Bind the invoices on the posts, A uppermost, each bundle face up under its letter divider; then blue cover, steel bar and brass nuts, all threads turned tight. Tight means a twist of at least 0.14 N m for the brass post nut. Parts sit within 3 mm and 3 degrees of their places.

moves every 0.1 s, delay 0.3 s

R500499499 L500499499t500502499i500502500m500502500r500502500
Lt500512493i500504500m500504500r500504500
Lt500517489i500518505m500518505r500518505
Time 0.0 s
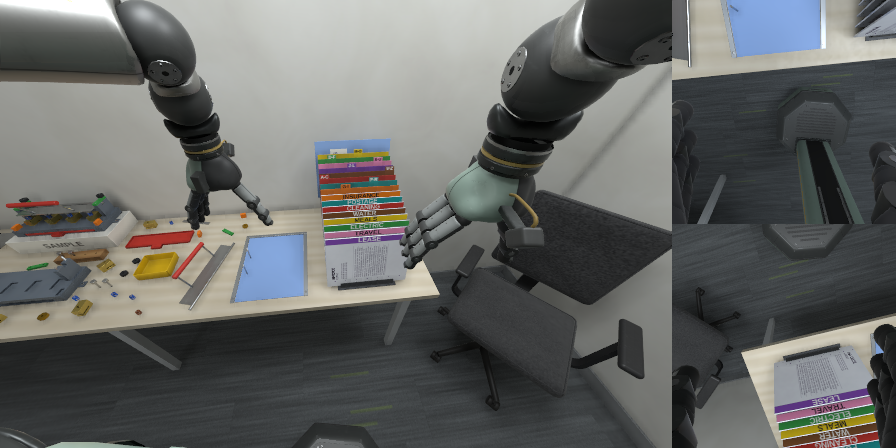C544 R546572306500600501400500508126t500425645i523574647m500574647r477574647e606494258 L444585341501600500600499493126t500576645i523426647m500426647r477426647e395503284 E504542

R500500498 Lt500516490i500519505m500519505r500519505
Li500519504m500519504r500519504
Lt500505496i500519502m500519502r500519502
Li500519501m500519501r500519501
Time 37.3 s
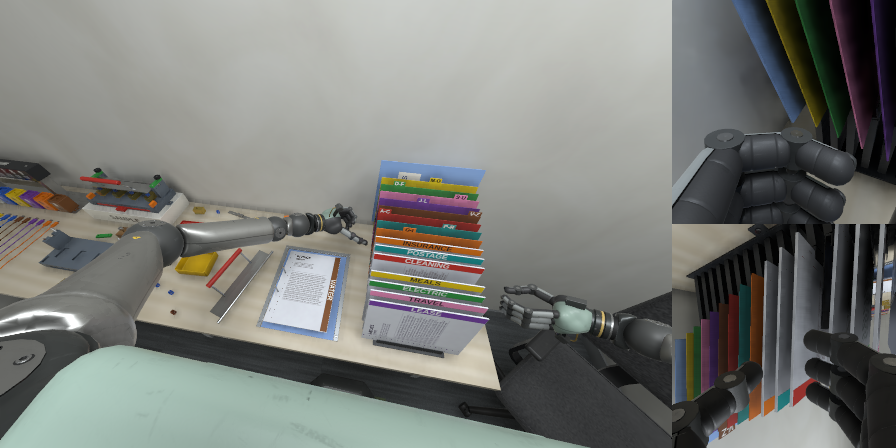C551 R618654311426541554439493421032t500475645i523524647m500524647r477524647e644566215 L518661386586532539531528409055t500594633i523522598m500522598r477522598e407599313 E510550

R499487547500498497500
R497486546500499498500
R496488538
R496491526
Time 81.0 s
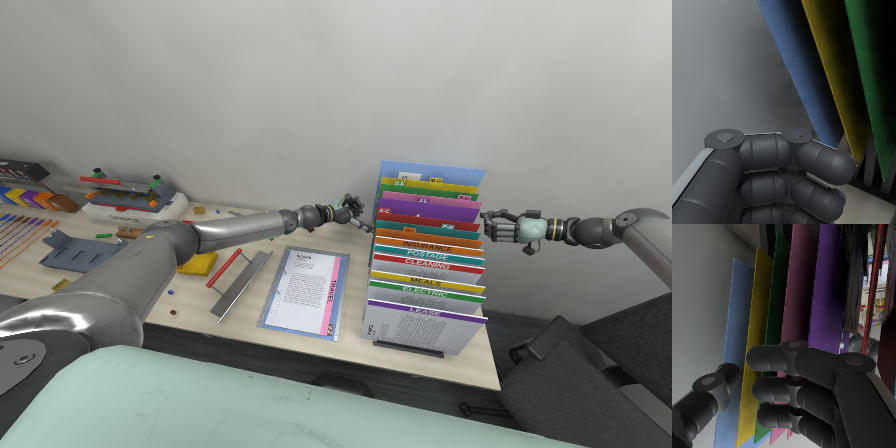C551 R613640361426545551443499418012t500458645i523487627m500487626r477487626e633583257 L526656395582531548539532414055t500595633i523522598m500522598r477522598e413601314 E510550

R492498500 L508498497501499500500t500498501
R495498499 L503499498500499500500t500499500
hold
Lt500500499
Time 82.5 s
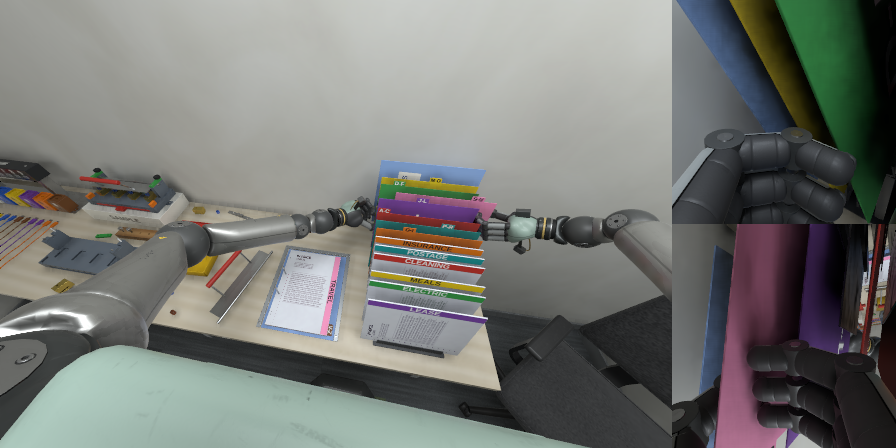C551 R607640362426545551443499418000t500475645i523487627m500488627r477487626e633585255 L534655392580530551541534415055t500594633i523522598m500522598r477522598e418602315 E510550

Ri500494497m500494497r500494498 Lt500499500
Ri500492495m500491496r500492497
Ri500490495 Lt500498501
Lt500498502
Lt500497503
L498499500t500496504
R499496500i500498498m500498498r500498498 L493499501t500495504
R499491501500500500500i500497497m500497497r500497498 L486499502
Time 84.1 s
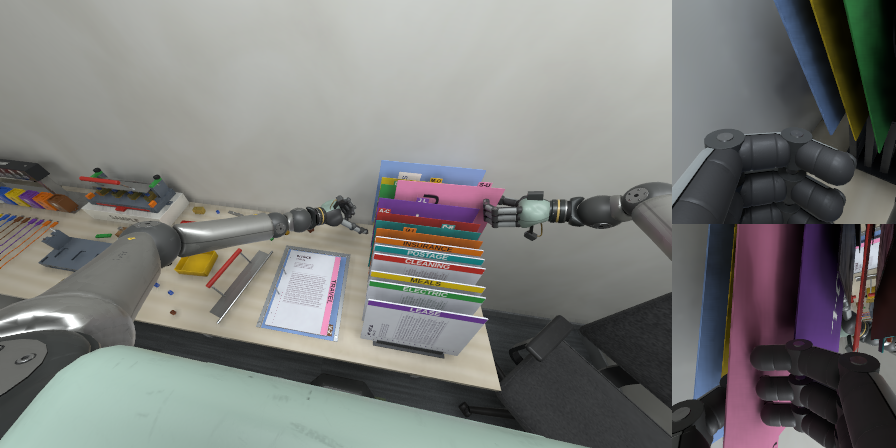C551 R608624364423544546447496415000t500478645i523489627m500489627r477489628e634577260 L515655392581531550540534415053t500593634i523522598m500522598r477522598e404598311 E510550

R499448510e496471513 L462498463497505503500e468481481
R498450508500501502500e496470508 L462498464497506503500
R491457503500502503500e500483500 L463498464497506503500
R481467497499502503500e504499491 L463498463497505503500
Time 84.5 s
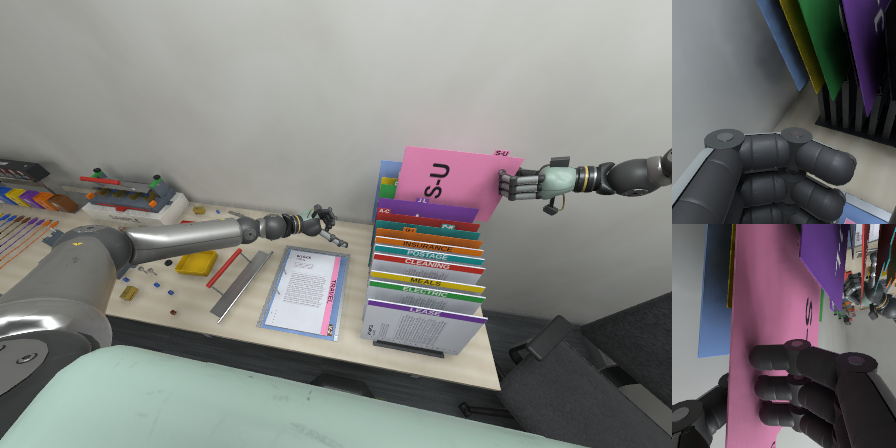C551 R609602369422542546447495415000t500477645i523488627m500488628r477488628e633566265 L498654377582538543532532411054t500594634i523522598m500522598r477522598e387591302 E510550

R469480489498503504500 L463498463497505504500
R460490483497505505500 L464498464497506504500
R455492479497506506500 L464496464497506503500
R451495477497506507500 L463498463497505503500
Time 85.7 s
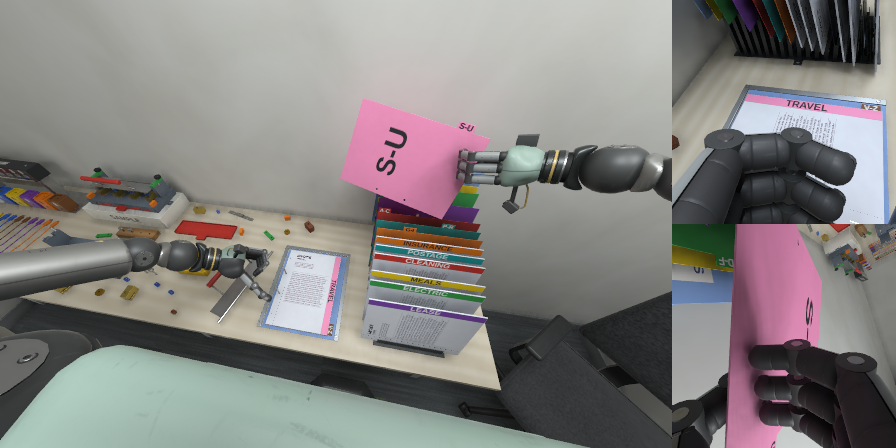C551 R566581356425534557434473430000t500477645i523488627m500488628r477488628e641575243 L449655333582555517505522403054t500594633i523522598m500522598r477522598e359565269 E510550

R461532485493511511500 L471515509497505504500
R461532485493511510500 L481509505498503503500
R461532485493511510500 L491504501499502502500
R461532484493511511500
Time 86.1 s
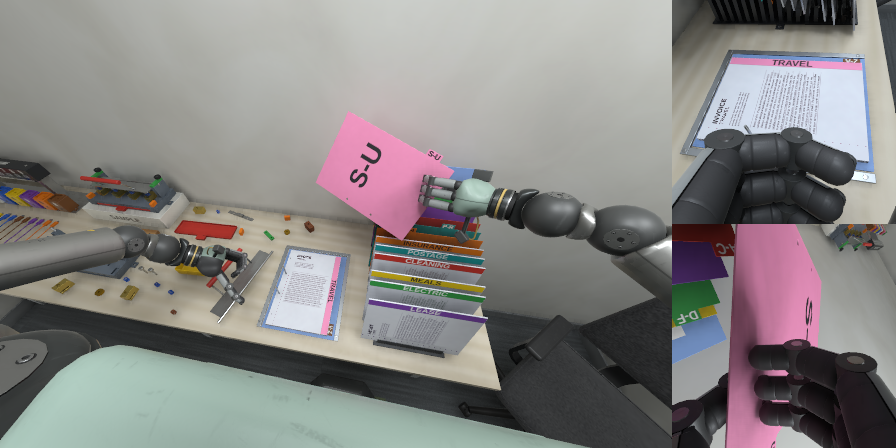C551 R548595350430529566430455445000t500477645i523488627m500488628r477488628e639584239 L431663335579561505493516402054t500594633i523522598m500522598r477522598e360567272 E510550

R461532485493511511500
R461531486493511510500
R461532486492511510500
R460532485492511511500 L500499499
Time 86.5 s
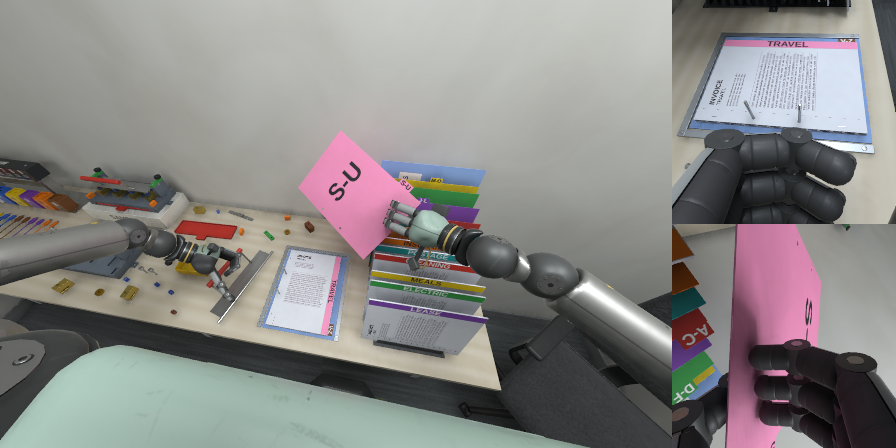C551 R530610344438526574430438463000t500477645i523488627m500488628r477488628e632600240 L426666337578563501490514402054t500594633i523522598m500522598r477522598e361569275 E510550

R461532485493511511500
R461532484493511511500
R465531483493511510500
R470532482493512510500
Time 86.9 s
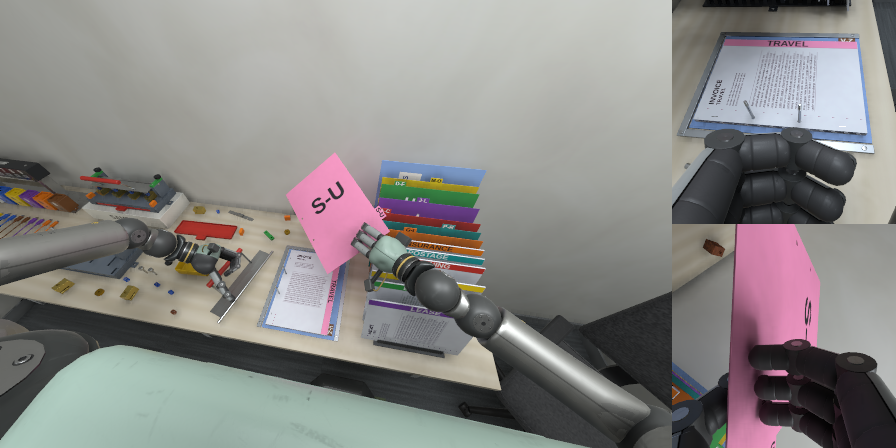C551 R513624339447526580437424483000t500477645i523488627m500488628r477488628e615622237 L426666337578563501490514401054t500594633i523522598m500522598r477522598e361569275 E510550

R477533479493512511500
R484532476493511511500
R487532474493511511500e469507471
R488531474493511510500e470504473
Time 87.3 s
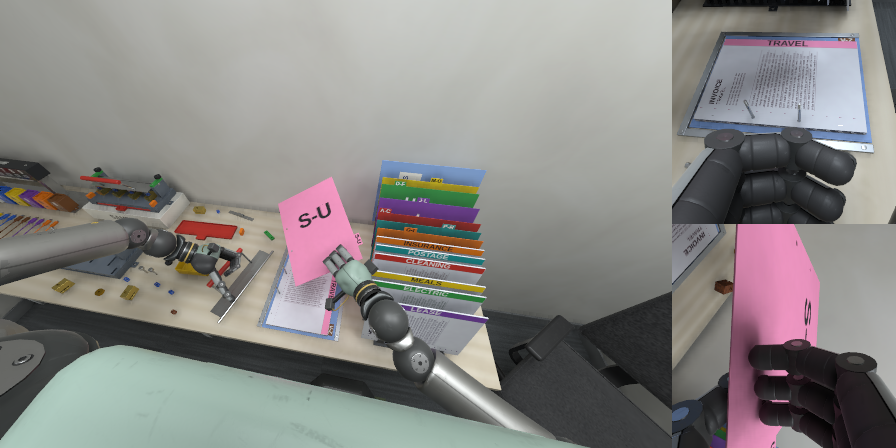C551 R497639332456528585449414502000t500477645i523488627m500488628r477488628e590639226 L426666337578563501490514401054t500594633i523522598m500522598r477522598e362569275 E510550

R487532474493511510500e469502473
R487532474493512511500e470500474
R488532475493511510500
R489531477494510509500
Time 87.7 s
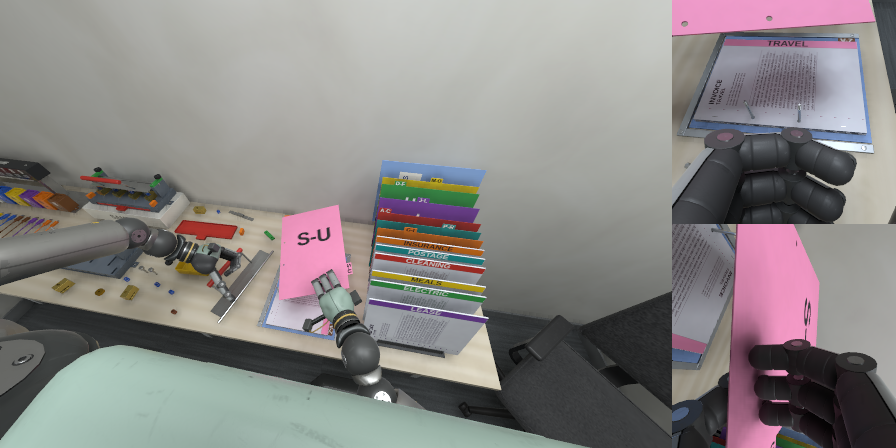C551 R490654322466532588465408519000t500477645i523488628m500488628r477488628e576642212 L426666337578563501490514401054t500594633i523522598m500522598r477522598e362569275 E510550

R492527482495507507500
R495523488497504505500
R499516494499502502500
R501509498
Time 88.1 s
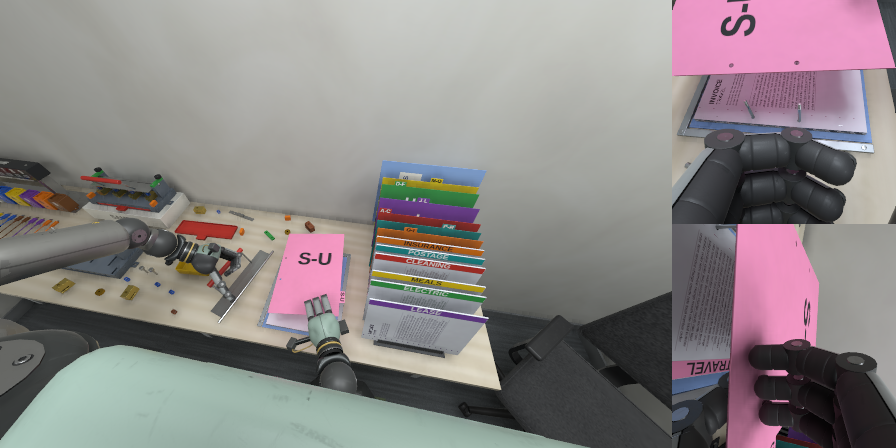C551 R485669311476537590483407533000t500477645i523488628m500488628r477488628e564642202 L426666337578563501490514401054t500594633i523522598m500522598r477522598e362569276 E510550

R501504500
hold
R500499499
hold
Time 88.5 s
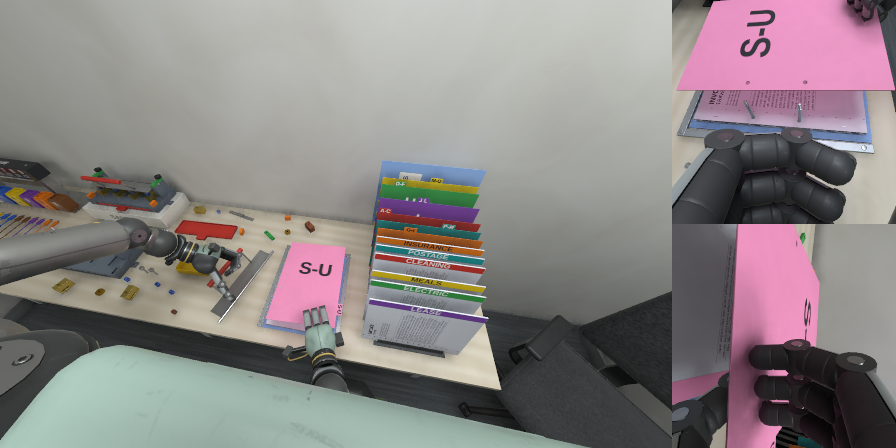C551 R484677308478539590489408537000t500477645i523488628m500488628r477488628e561642200 L426666337578563501490514401054t500594633i523522598m500522598r477522598e362569276 E510550

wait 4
R503499499 L502499499
R504499499 L503499498
hold
hold
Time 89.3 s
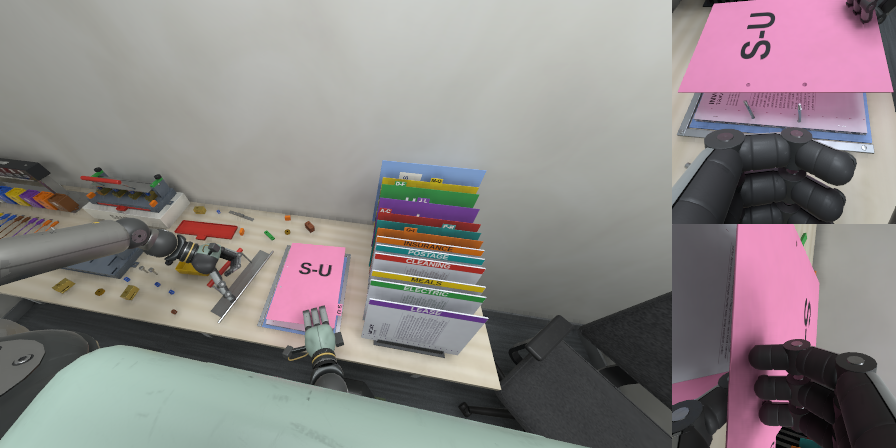C551 R484677308478539590489408537000t500477645i523488628m500488628r477488628e561642200 L426666337578563501490514401054t500594633i523522598m500522598r477522598e362569276 E510550

hold
R498500499500501500500
R494502500
R490503501500502501500
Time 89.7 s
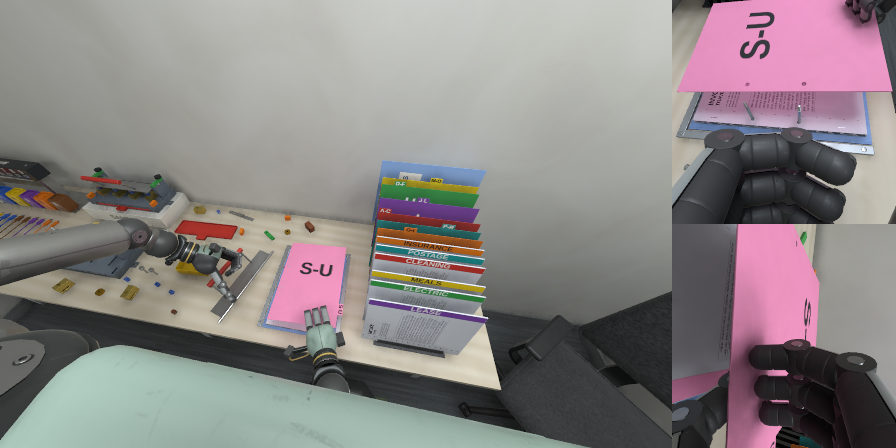C551 R484677308478539590489408537000t500477645i523488628m500488628r477488628e561642200 L427666337578563501490514401054t500594633i523522598m500522598r477522598e362569275 E510550

R488504501
R489504501501502500500
R493502500
R497500499
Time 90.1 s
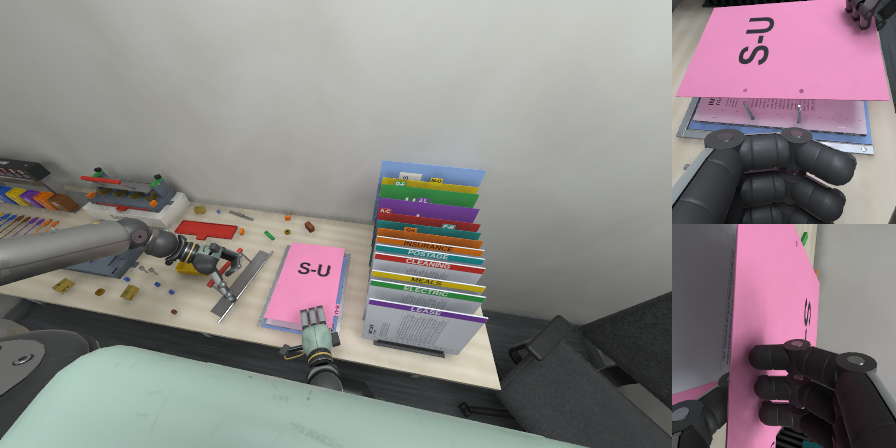C551 R481678309479539590490408538000t500477645i523488628m500488628r477488628e557642200 L427666337578563501490514401054t500594633i523522598m500522598r477522598e362569275 E510550

hold
hold
hold
hold
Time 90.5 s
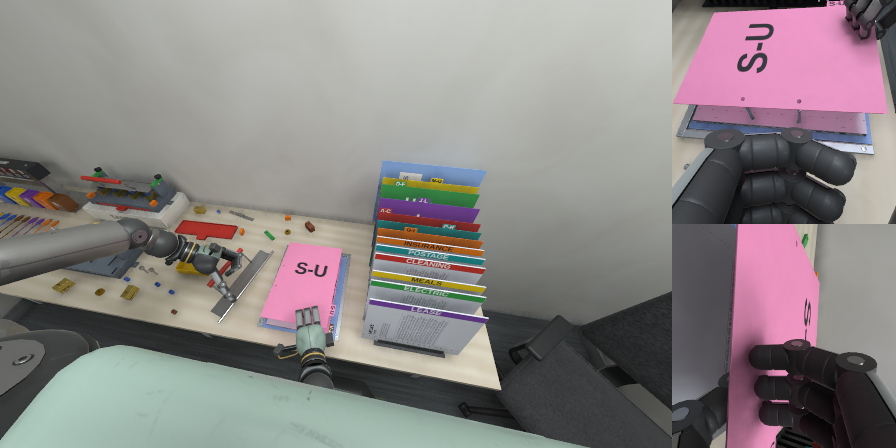C551 R478680309481538590490408537000t500477645i523488628m500488628r477488628e553642201 L427666337578563501490514401054t500594633i523522598m500522598r477522598e362569275 E510550

R501500500
R501501500
R501503499
R501505499
R501507499
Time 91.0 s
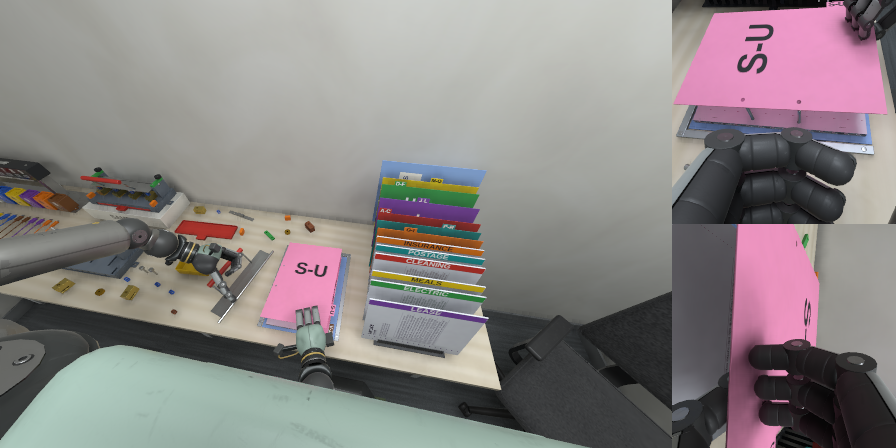C551 R478680310481538590490408537000t500477645i523488628m500488628r477488628e553642201 L427666337578563501490514401054t500594633i523522598m500522598r477522598e362569275 E510550

R501508499
R501507499
R501505499
hold
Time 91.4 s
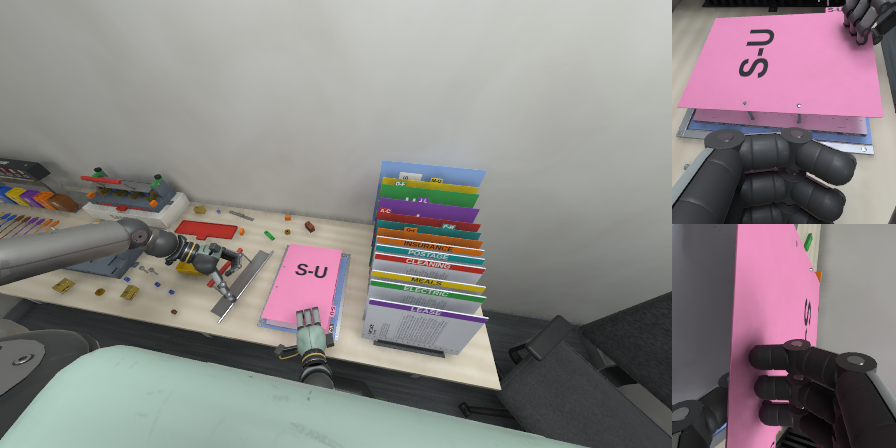C551 R478683310481538590490408537000t500477645i523488628m500488628r477488628e553642202 L427666337578563501490514401054t500594633i523522598m500522598r477522598e362569275 E510550

hold
hold
R500503499
R500507499499500500500
R501511499
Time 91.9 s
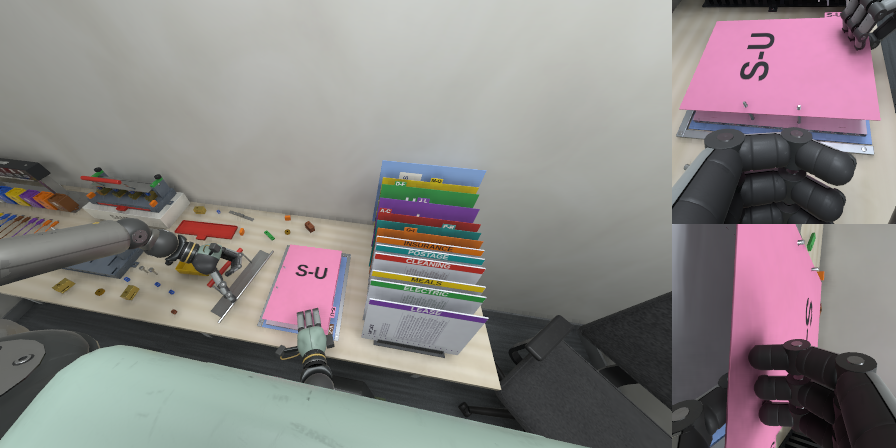C551 R478685310481538590490408537000t500477645i523488628m500488628r477488628e553642202 L427666337578563501490514401054t500594633i523522598m500522598r477522598e362569275 E510550

R501513499499500500500
R501513499i500498499m500498498r500499498
R501510499i500497497m500498496r500499496
R501506499i500494497m500496496r500498495
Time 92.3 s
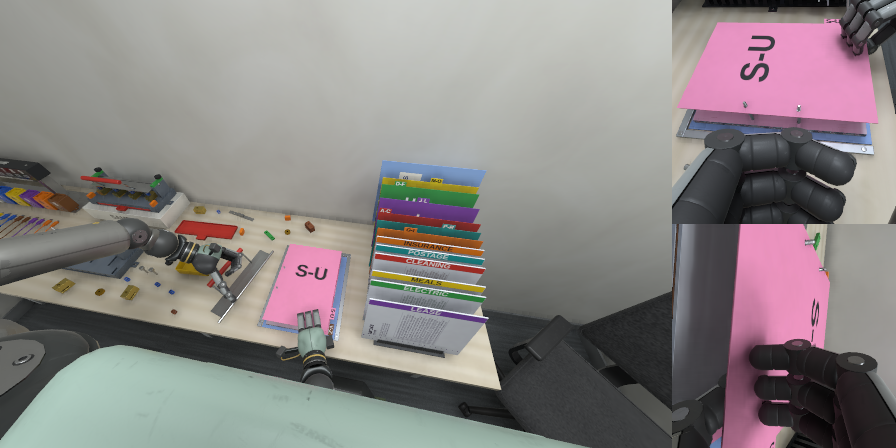C551 R478688310480539590491408538000t500477645i523488627m500488628r477488628e552642203 L427666337578563501490514401054t500594633i523522598m500522598r477522598e362569276 E510550

Ri500491496m500493495r500495494
R502501499i500491498m500491495r500491493
Ri500492500m500491498r500491495
hold
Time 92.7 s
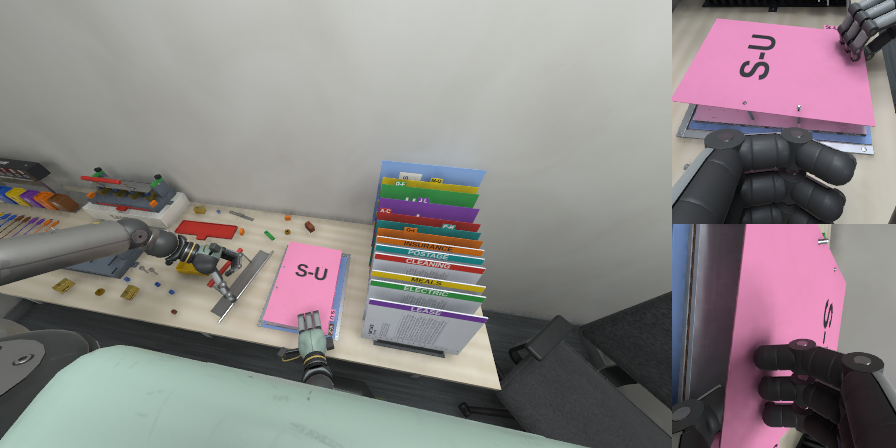C551 R478692310480539590491408538000t500480644i523491627m500491627r477490627e552642203 L427666337578563501490514401054t500594633i523522598m500522598r477522598e362569276 E510550

hold
R501494499i500496499m500496499r500497499
R501488499i500494497m500494497r500495498e501501501
R501488499i500491496m500492496r500494497e501501500
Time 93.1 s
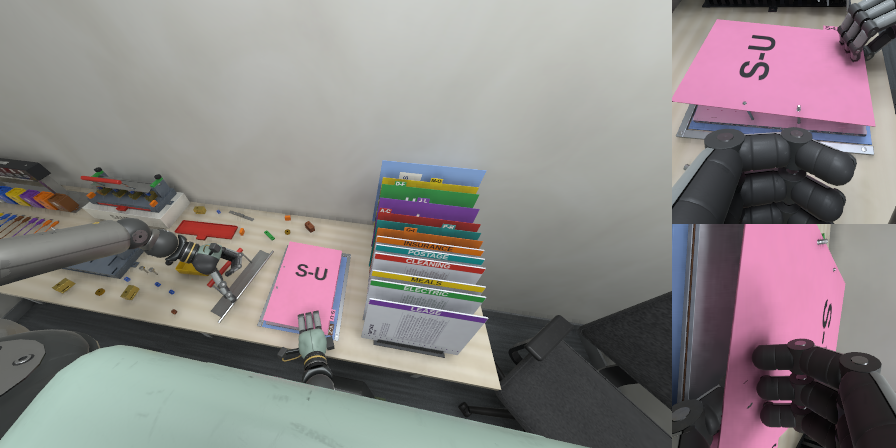C551 R478691310480538590492408537000t500479644i523490627m500490627r477489627e552642203 L427666337578563501490514402054t500594633i523522598m500522598r477522598e362569276 E510550

R501491499i500491497m500490495r500492497
R501495499499500499500r500491496
R500498500i500491496m500490494r500490495
hold
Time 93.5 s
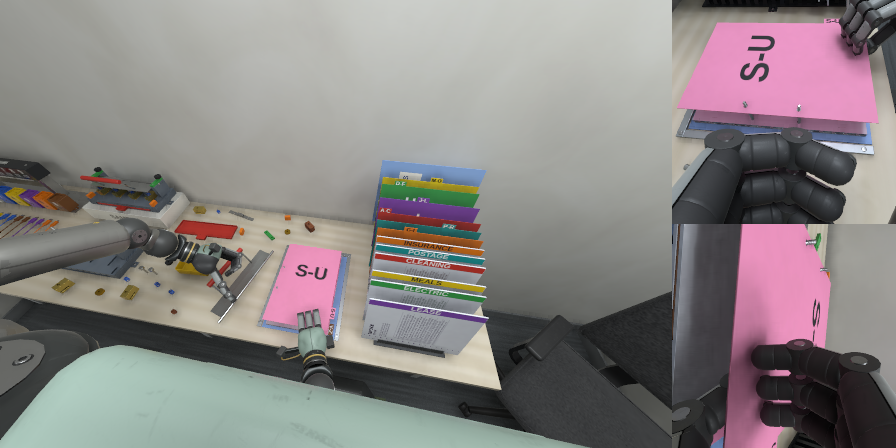C551 R478687310480539590491408538000t500478645i523489627m500489628r477489627e553642203 L427666337578563501490514401054t500594633i523522598m500522598r477522598e362569275 E510550

R500500500
hold
R501500499
R502500499
R502501499
R501504499
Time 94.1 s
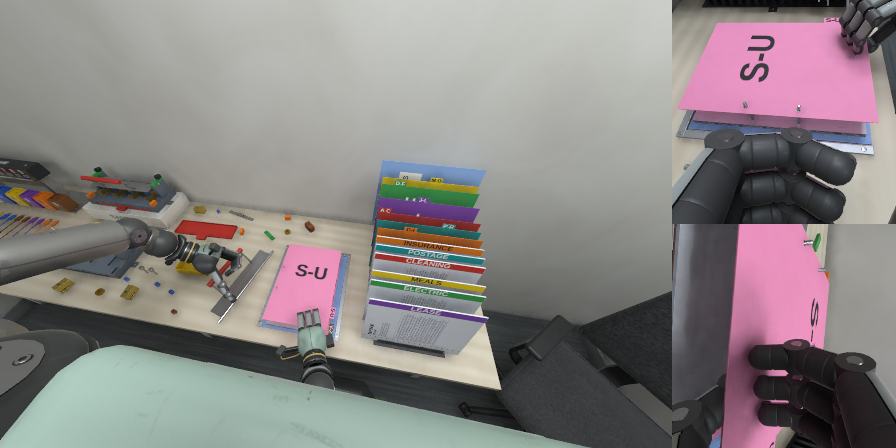C551 R478687310480540590491408538000t500477645i523488628m500488628r477487628e553642203 L427666337578563501490514401054t500594633i523522598m500522598r477522598e362569276 E510550

R500508499
R500510499
R501512499i500498497m500499497r500500497
R501509499m500499496r500501497
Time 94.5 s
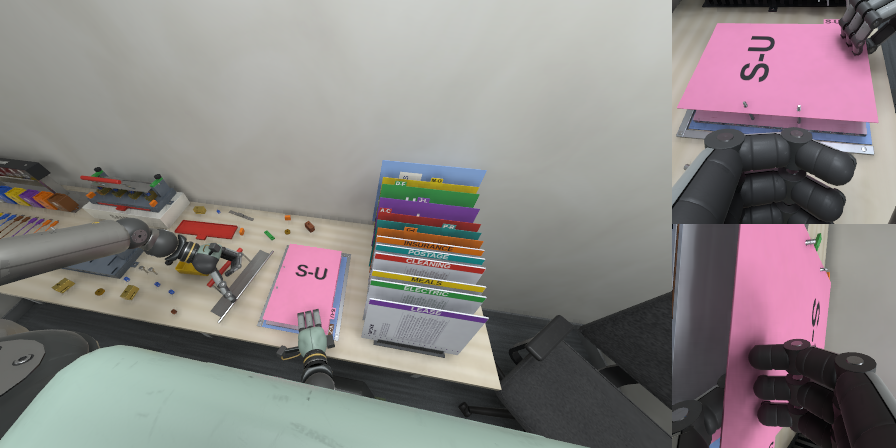C551 R478688310480539590491408538000t500476645i523488628m500488628r477487628e553642203 L427666337578563501490514401054t500594633i523522598m500522598r477522598e362569275 E510550

Ri500495496m500497495r500501497
Ri500492495m500494494r500497495
Ri500490495m500490493r500493495
Ri500491496m500490494r500491496
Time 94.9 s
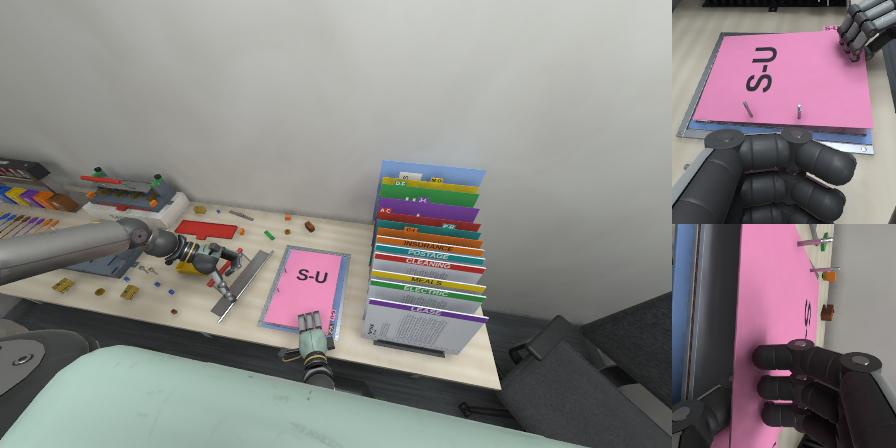C551 R478692310480540590491408539000t500479644i523490627m500490627r477491627e552642204 L427666337578563501490514401054t500594633i523522598m500522598r477522598e362569275 E510550

hold
Rt500520491i500498499m500497499r500497499
Rt500508497i500499499m500500499r500500499
Rt500501500i500501500m500501500r500501500
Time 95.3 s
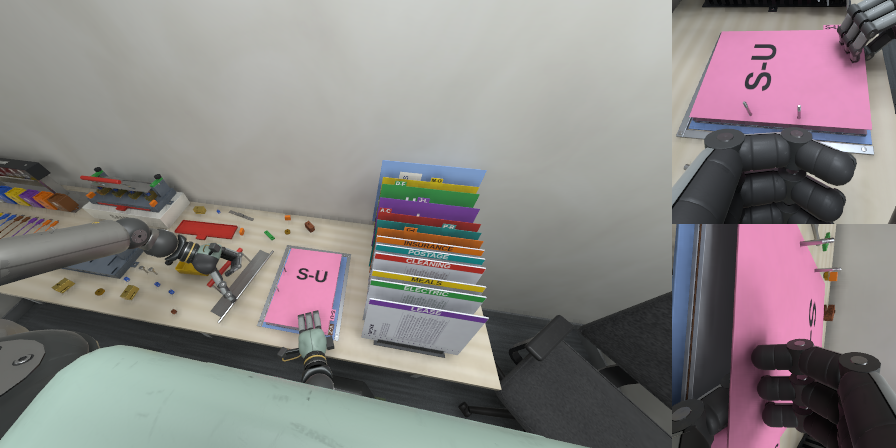C551 R478692310480540589490409539000t500479644i523490627m500490627r477490627e552642204 L427666337578563501490514401054t500594633i523522598m500522598r477522598e362569275 E510550

Rt500500499m500501500r500501500
Rt500500499m500501500r500502500
R500499495t500500499i500501500m500502500
R499499490t500497500i500513508m500512508r500511508
R498498481t500496501i500519512m500514510r500513510
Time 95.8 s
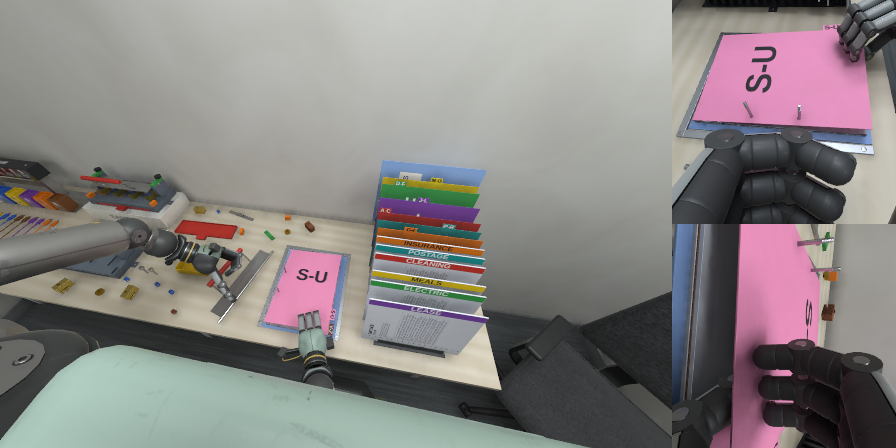C551 R478692310480540589490408539000t500477645i523490627m500491627r477491627e552642204 L427666337578563501490514401054t500594633i523522598m500522598r477522598e362569275 E510550

R498497475t500496501i500514509m500512508
R504494473502498498500t500497500i500506503
R514491475503496496500t500498500
R528485478504493493500 L502498499
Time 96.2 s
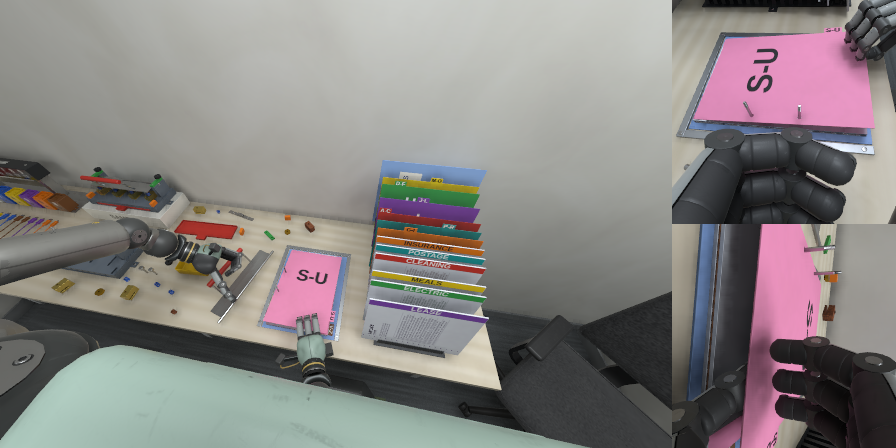C551 R477691304480540589490408539010t500474645i523504636m500502635r477501635e552642201 L427666337578563501490514401054t500594633i523522598m500522598r477522598e362569275 E510550

R539480479506491491500t500501500i500501502m500502502r500503502 L506497498
R544477481507489490500t500502500i500509506m500509506r500510506e562488495 L515492495501498498500
R546477482508489489500i500512507m500513507r500514507e566483499 L525486492502497497500
R547478483508489489500t500502500i500513506m500513506r500513506 L534481489503496496500
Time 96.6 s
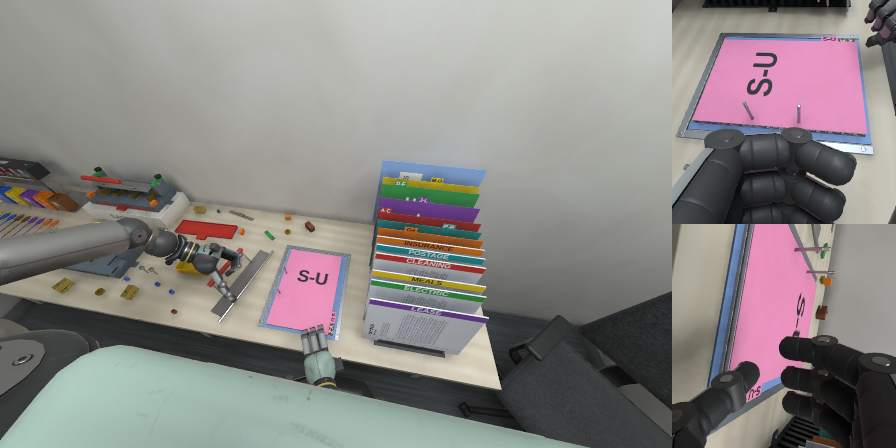C551 R486686294476538590479408533016t500472645i523506637m500506637r477505637e563640194 L427665337578563501490514401054t500594633i523522598m500522598r477522598e362569276 E510550

R548480484508488489500i500509503m500510504r500510504 L542479487503494495500
R550483486508488488500i500506502 L546481491503494494500
R552487488508489488500m500504501r500504501 L547487497503494494500
R553490490508489489500i500502501m500502501r500502501 L547497507503494495500
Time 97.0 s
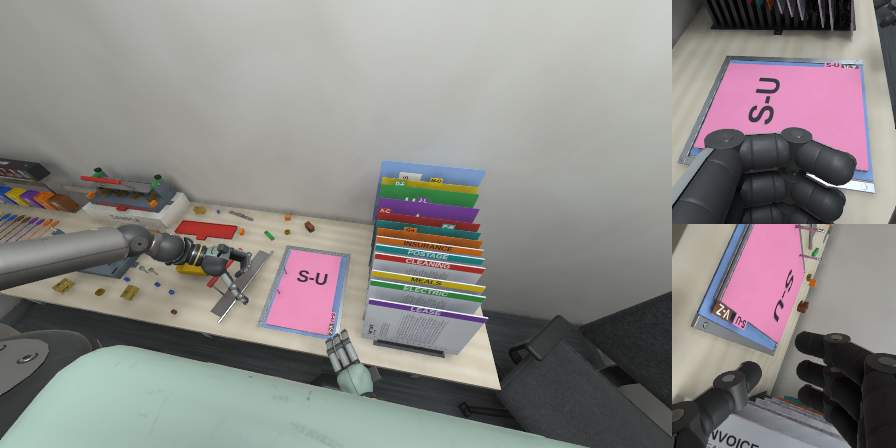C551 R505677286467533588460410518027t500474645i523519645m500519645r477519644e591632192 L439659334580559507496517402054t500594633i523522598m500522598r477522598e360567272 E510550

R554491491508488489500 L546505515503495495500e512519525
R554490492508488488500i500501500 L546510520503495495500e516523530
R554490491508488488500 L547511522503495495500e520527531
R553490490508488488500 L546512521503495495500e522529528
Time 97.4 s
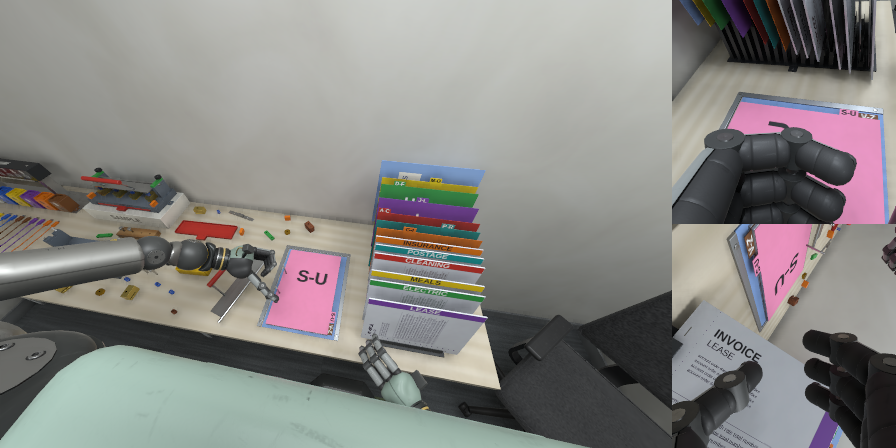C551 R528671281457530585442418499032t500474645i523523646m500523646r477523646e617615195 L459656335584552516506521402054t500594633i523522598m500522598r477522598e361569274 E510550

R553490489508488488500 L546512521503494495500e525530527
R552491490508489489500 L546512520503494496500e528530525
R553490491508488489500 L546512520503495496500e530530523
R553491493508488488500 L545511520503495495500e533531521
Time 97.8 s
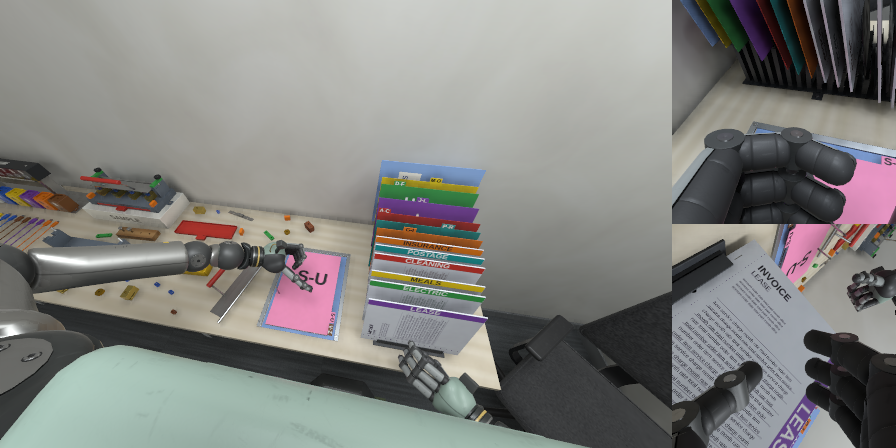C551 R551666277446529579430432478032t500474645i523524646m500524647r477524647e635591201 L480661345586544525515524404054t500594633i523522598m500522598r477522598e369580286 E510550

R552493497508488488500 L542512517503494496500e533530517
R551495502508488488500 L538511511503495496500
R552496507508488487500 L532510504502496496500
R552497510508488488500 L521507499502497498500
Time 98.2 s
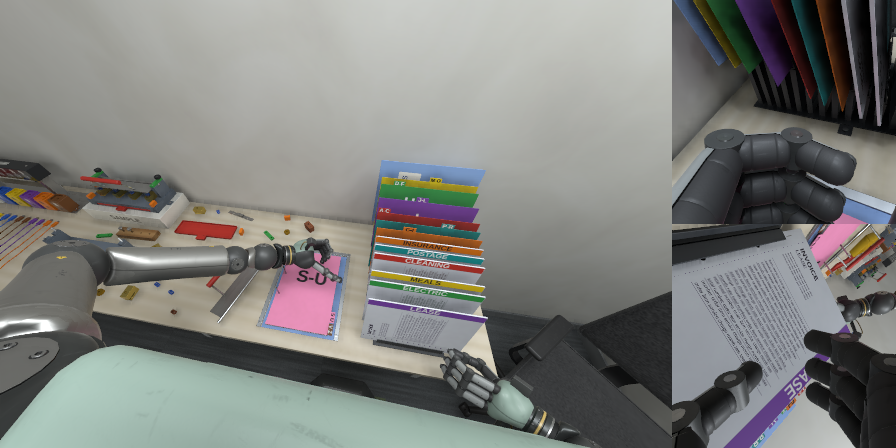C551 R574663273438531572425448458032t500474645i523524646m500524647r477524647e642570207 L500666354587537533524526407054t500594633i523522598m500522598r477522598e382594297 E510550

R551498512508488488500 L512504497501498499500
R545497516508489488500 L504502498501498499500
R537494523507490489500
R524491533505491491500 L499499499500500500500
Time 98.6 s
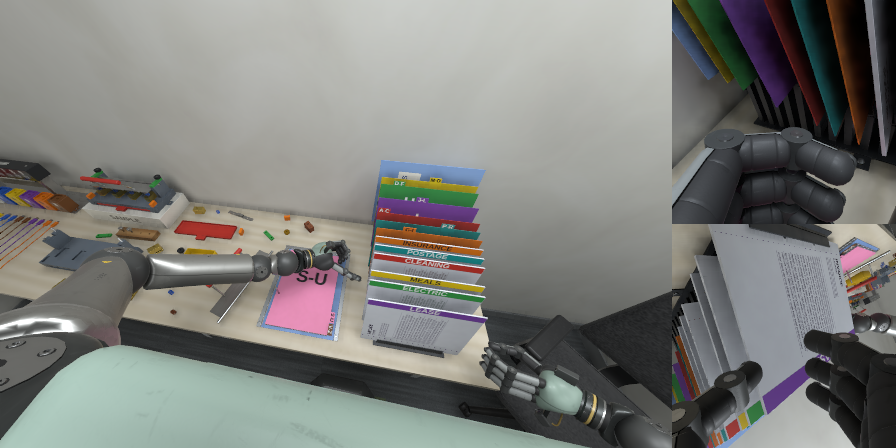C551 R598661277431535563428469439032t500474645i523524646m500524647r477524647e643559211 L512670356586532538530528409054t500594633i523522598m500522598r477522598e393604300 E510550

R512488543504493492500 L499499500
R505486549504494493500
R502486551504494494500
R501486549503495494500
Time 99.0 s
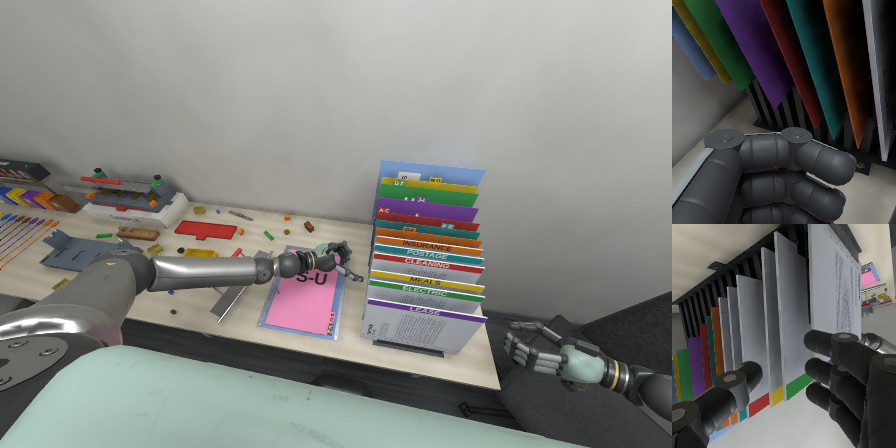C551 R612659289428540556434486426032t500474645i523524646m500524647r477524647e644558212 L513670356586532539531528409054t500594633i523522598m500522598r477522598e394605300 E510550

R500486545503495494500
R499489533502496496500
R499493520501498497500
R499496509500499498500
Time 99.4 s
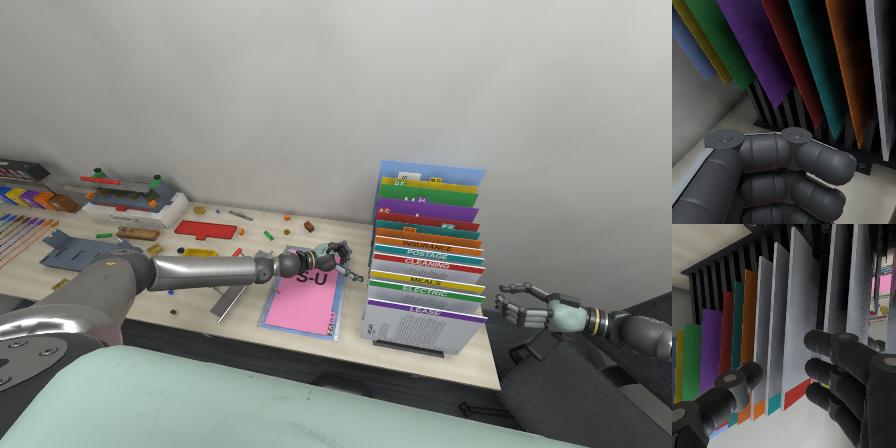C551 R614653311427543553440496420032t500474645i523524646m500524647r477524647e644566213 L513670356586532539531528409054t500594633i523522598m500522598r477522598e394605300 E510550

hold
hold
hold
hold
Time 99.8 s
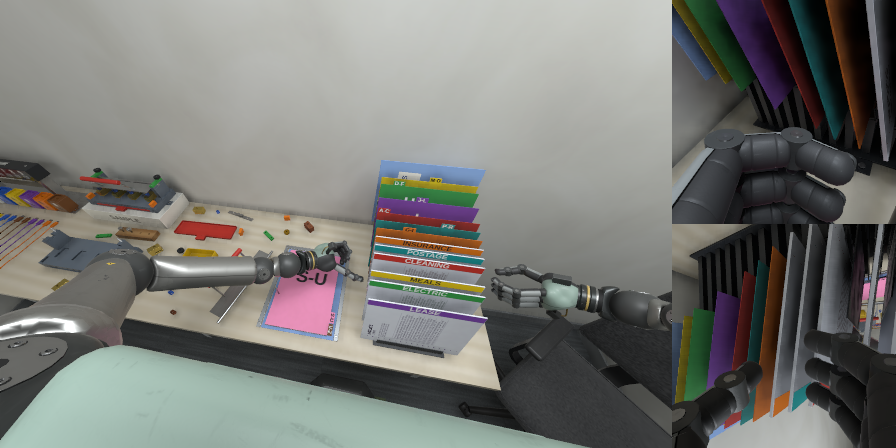C551 R614650319427545551443500418032t500474645i523524646m500524647r477524647e643574217 L513670356586532539531528409054t500594633i523522598m500522598r477522598e394605299 E510550

hold
R497499499 L498500499
L497500500
hold
R498499499
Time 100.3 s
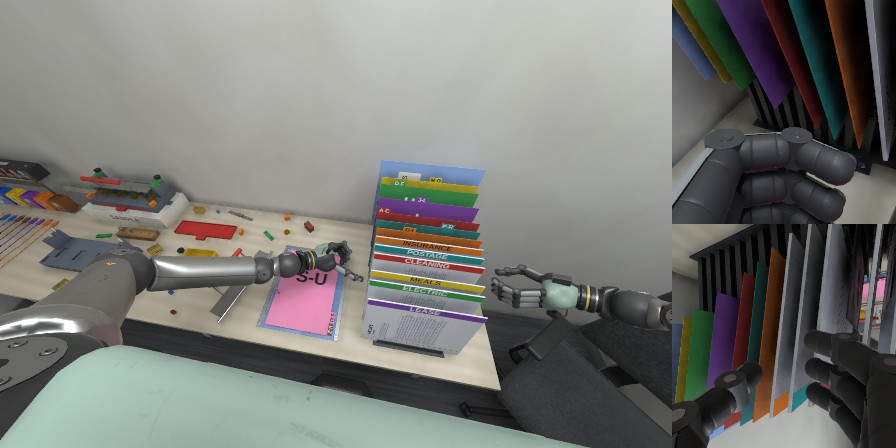C551 R614650319427545551443499418032t500474645i523524646m500524647r477524647e643574217 L513670356586532539531528409054t500594633i523522598m500522598r477522598e394605299 E510550

hold
hold
Rt500483500i500491501m500490501r500491501
Ri500483494m500483494r500483494
Ri500483494m500483494r500483494
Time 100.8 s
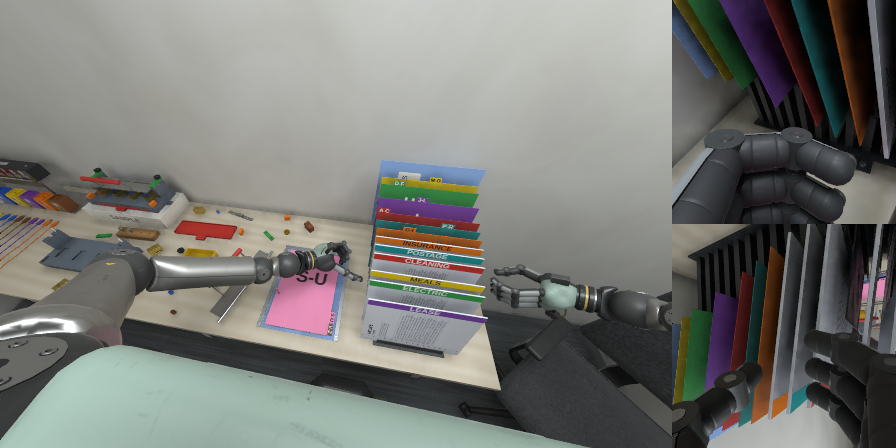C551 R613650319427545551443499418032t500474645i523524646m500524647r477524647e643574217 L513671356586532539531528409054t500594633i523522598m500522598r477522598e394605299 E510550

Ri500484493m500484493r500484493
Ri500485492m500485492r500485492 L499499499
Ri500485491m500485491r500485491
Ri500487491m500488491r500487491
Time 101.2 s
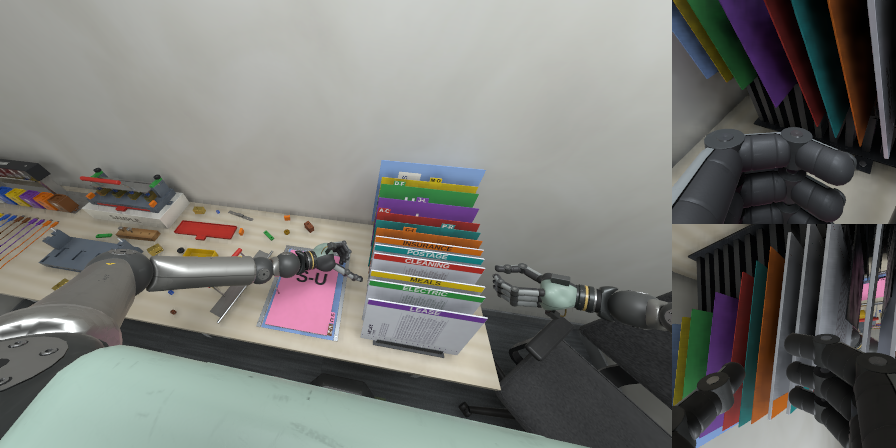C551 R613650319427545551443499418030t500460645i523508642m500508642r477508642e643574217 L513671356586532539531528409054t500594633i523522598m500522598r477522598e394605299 E510550

Ri500491492m500492492r500491492
Ri500494493m500495493r500494493
Rm500497495
hold
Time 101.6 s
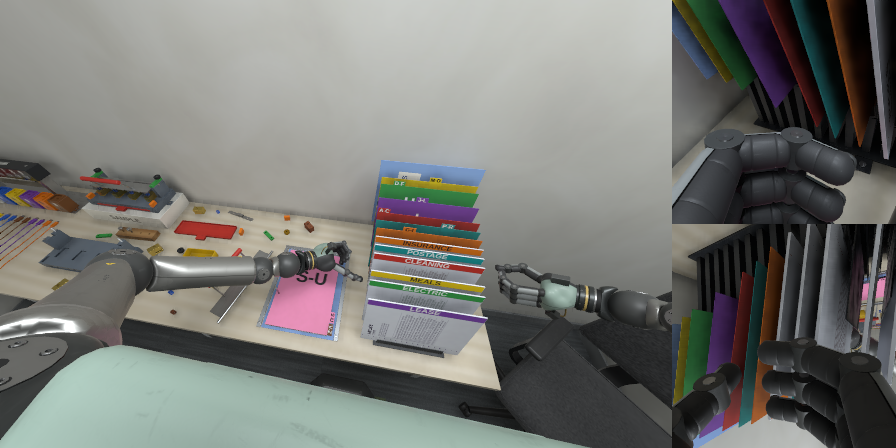C551 R613650319427545551443499418016t500458645i523491632m500491632r477491632e643574217 L513671356586532539531528409054t500594633i523522598m500522598r477522598e394605299 E510550

Rm500499499
L499499499
R496499499 L500498498501499500500
R493499500 L502498497502497500500
R488498501 L506498495503495500500
R484498501 L510497493503494500500
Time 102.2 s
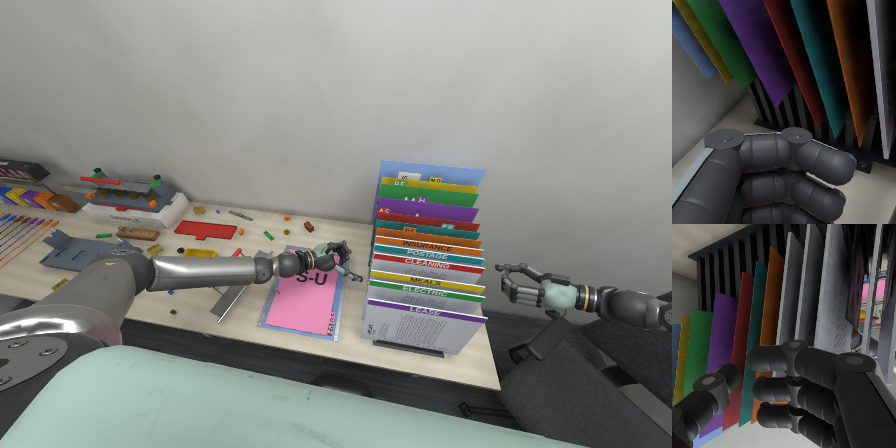C551 R613650319427545551443499418012t500458645i523487626m500487626r477487626e643574217 L513671356586532539531528409054t500594633i523522598m500522598r477522598e394605299 E510550

R483499501 L515497493502495501500
R483498502 L518497494502496501500e514508504
R484499502 L520498494502497500500
R486499501 L519498494501498500500t500501499
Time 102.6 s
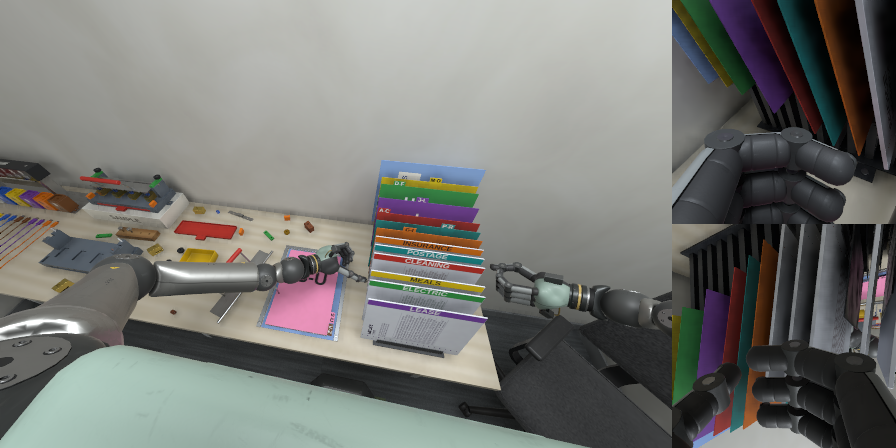C551 R609650320427545551443499418012t500458645i523487626m500487626r477487626e643574217 L516670354583531546537531412054t500594633i523522598m500522598r477522598e395608298 E510550

R490499501 L514498495501498500500
R493498500 L509498496
R496499499 Lt500501499
Rr500501500
